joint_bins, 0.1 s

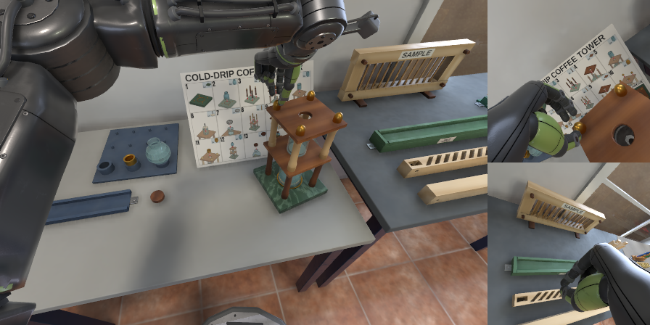R joints 89 64 -49 82 -118 98 -153, 521 -481 1093, -1 0 -100, 94 -35 -1, 0, tips 14 41 123, 18 52 126, 7 44 68, -10 41 61, -22 40 55. L joints 112 -1 -97 76 72 -89 91, 549 -69 1027, 7 2 -100, -96 -26 -7, 22, tips 15 -28 124, 24 -65 125, 6 -63 125, -10 -40 66, -22 -39 59. Torso joints 339. Base. Camera 101 -1 1305, 66 2 -75, 2 -100 0

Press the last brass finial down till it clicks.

128 128 128 128 128 128 128 0 128 128 128 128 128 128 128 128 128 128 128 128 128 128 128 128 128 128 128 128 128 128 41 128 128 128 128 128 128 128 129 128 128 128 128 128 128 128 128 128 128 128
